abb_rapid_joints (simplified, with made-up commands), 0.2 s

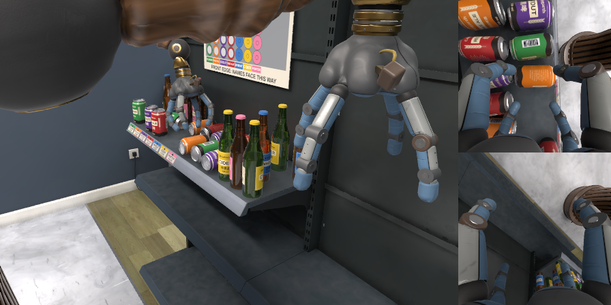R joints 93 90 -79 105 93 -101 -78, 505 -646 298, 0 0 -100, 0 100 0, 195, tips 0 -110 179, 109 0 179, 0 109 179, -109 0 179. L joints 44 105 -120 101 119 -45 80, 675 176 106, -3 -33 -94, -75 -62 24, 107, tips 0 64 179, 64 0 179, 0 -63 179, -64 0 178. Torso joints 517. Base. Camera 81 -921 502, 53 76 -38, 82 -57 1
T_ROB_R: MoveAbsJ [93.4,90.3,-78.8,105.4,93.3,-100.6,-77.7], v10, fine, tool0;
T_ROB_R: g_MoveTo 195.4;
T_ROB_R: Set_thumb [0.0,-109.6,178.9];
T_ROB_R: Set_index [109.4,0.0,179.0];
T_ROB_R: Set_middle [0.0,109.4,179.0];
T_ROB_R: Set_ring [-109.4,0.0,179.0];
T_ROB_L: MoveAbsJ [44.1,104.7,-120.4,101.5,119.3,-45.0,79.9], v10, fine, tool0;
T_ROB_L: g_MoveTo 107.3;
T_ROB_L: Set_thumb [0.0,63.6,178.6];
T_ROB_L: Set_index [63.9,-0.3,178.7];
T_ROB_L: Set_middle [-0.1,-63.3,178.5];
T_ROB_L: Set_ring [-63.7,0.3,178.3];
Set_torso [516.9];
Set_base [0.0,0.0,0.0];

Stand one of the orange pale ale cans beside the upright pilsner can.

T_ROB_R: MoveAbsJ [93.6,90.3,-78.7,105.5,93.3,-100.6,-77.7], v10, fine, tool0;
T_ROB_L: MoveAbsJ [43.9,103.9,-121.0,101.6,118.3,-43.4,81.3], v60, fine, tool0;
T_ROB_L: g_MoveTo 108.2;
T_ROB_L: Set_thumb [0.0,64.0,178.4];
T_ROB_L: Set_index [63.7,-0.5,178.1];
T_ROB_L: Set_middle [-0.1,-63.6,178.1];
T_ROB_L: Set_ring [-63.5,0.4,178.1];
Set_base [0.1,0.2,0.0];
